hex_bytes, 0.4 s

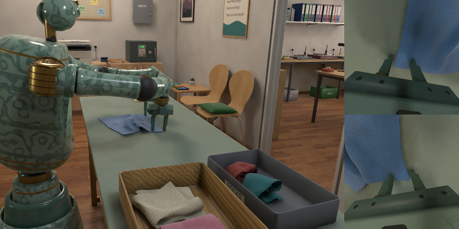R -52 455 1348, -7 100 0, 95 7 29, 44. L -105 455 1595, -6 100 0, -98 -6 -20, 45. Base. Camera 469, 1 28 96, 100 -2 0

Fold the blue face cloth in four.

8017DB8037F88017FAADB8008287FA800800800B09800800800
